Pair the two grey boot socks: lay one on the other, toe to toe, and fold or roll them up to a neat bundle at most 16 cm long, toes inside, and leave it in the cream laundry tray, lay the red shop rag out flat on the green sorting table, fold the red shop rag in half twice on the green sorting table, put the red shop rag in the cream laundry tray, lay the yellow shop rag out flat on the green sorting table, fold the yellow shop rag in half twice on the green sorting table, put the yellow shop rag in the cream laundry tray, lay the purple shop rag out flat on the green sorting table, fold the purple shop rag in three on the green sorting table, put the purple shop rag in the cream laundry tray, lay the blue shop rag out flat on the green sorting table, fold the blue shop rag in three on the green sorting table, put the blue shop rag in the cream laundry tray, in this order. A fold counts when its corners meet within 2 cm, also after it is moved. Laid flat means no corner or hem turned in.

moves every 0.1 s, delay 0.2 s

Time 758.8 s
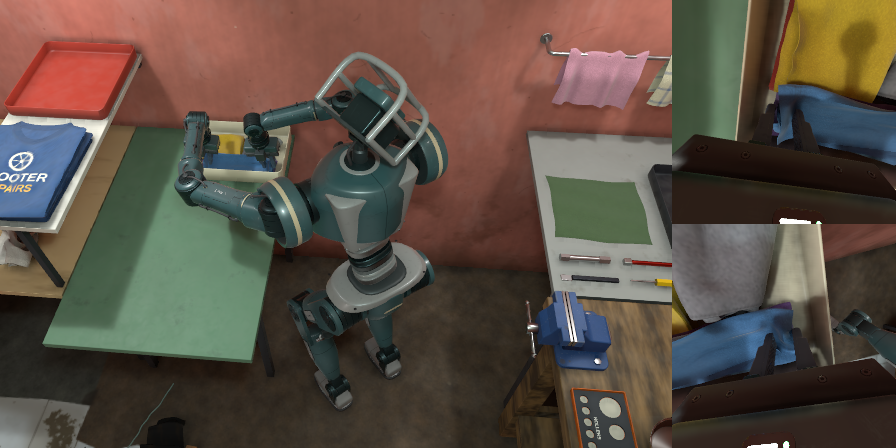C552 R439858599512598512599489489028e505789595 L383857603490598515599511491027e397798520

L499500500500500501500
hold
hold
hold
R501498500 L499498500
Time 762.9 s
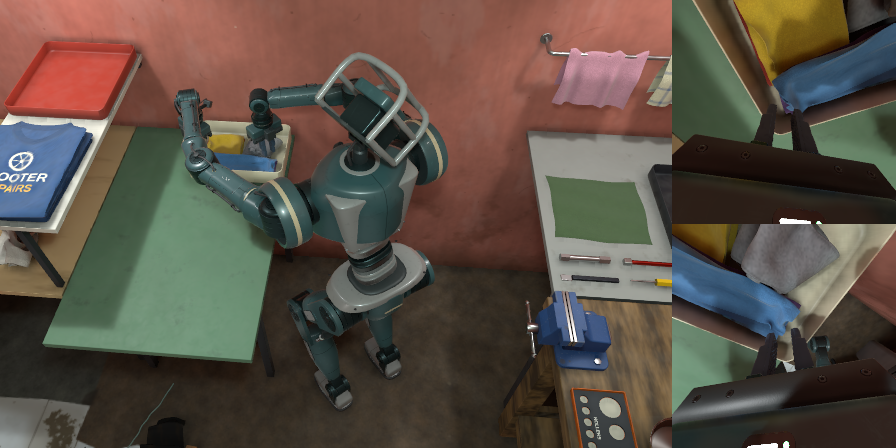C552 R439843601502600497579500562021e512783601 L381843604497600498574501433021e404789533

R498501501501484501500 L500501499500514499500
R499501501501484501497 L500501500500514499500
R499502501500484501500 L500502500501513499500
R498502501500484501500 L500502500501513499496
R498502501501484501500 L499502499500513499500
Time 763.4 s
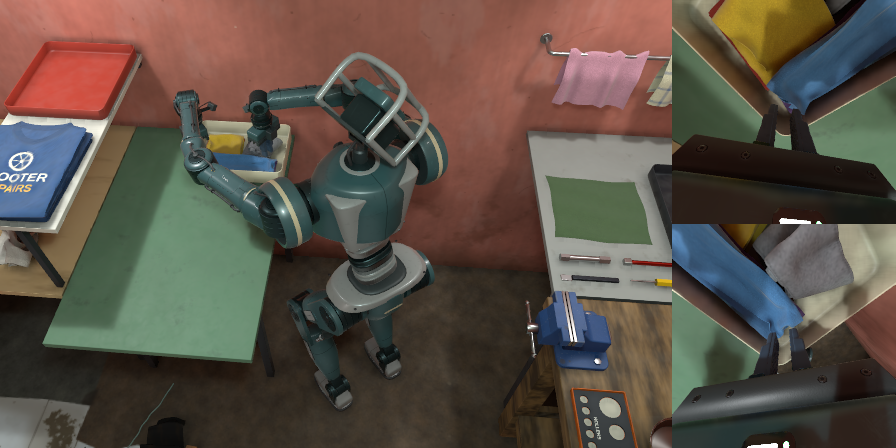C552 R438844601501600499557500582017e512784601 L381844604499600499555500416018e403789532

R498501500501485500500 L500502499500513499500
R499501500500490500500
L500500500500503500500
hold
hold
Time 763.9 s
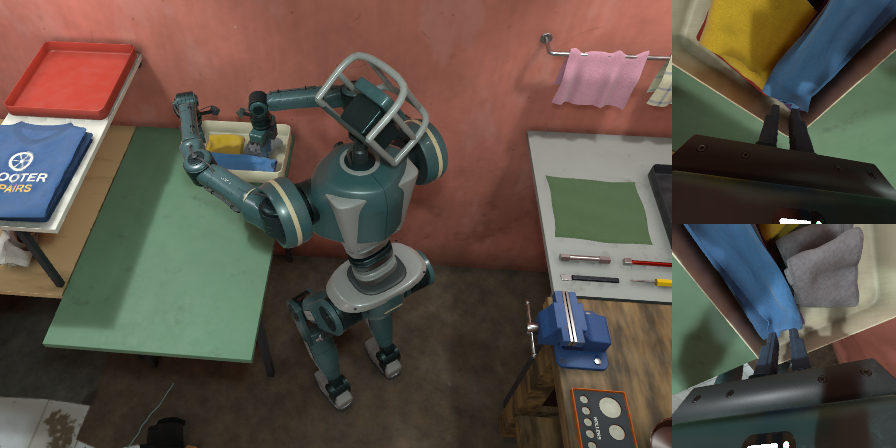C552 R437845602500600500533500594017e512785601 L381845603500600500536500407014e403790531

hold
hold
R498508502498496501500 L505504498503506500500
R496515503496492501497 L510508496506512501503
R495518502494490501500 L510510495507515501500
R495516502494490501500 L510509496507516501503
